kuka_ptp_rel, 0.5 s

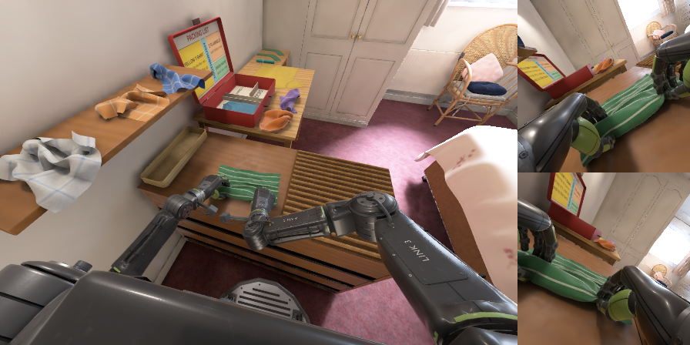R joints 63 0 -117 92 -4 -90 126, 454 94 715, 49 14 -86, 87 -9 48, 0, tips 15 42 123, 21 56 125, 4 57 125, -12 58 121, -27 55 109. L joints -10 30 -6 111 30 -33 10, 464 237 716, 39 -24 -89, -90 10 -42, 29, tips 16 -25 124, 21 -66 125, 4 -72 126, -12 -73 122, -27 -66 109. Torso joints 349. Base. Head 12 50. Camera 96 18 1313, 63 13 -77, 21 -98 0

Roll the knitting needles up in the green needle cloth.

R: GRIP(0.1)
L: PTP_REL {A1 -0.47, A2 0.19, A3 0.12, A4 0.16, A5 -0.01, A6 1.70, A7 -0.47}
L: GRIP(11.4)
L: SET_index({index_x 0.0, index_y 1.0, index_z 0.0})
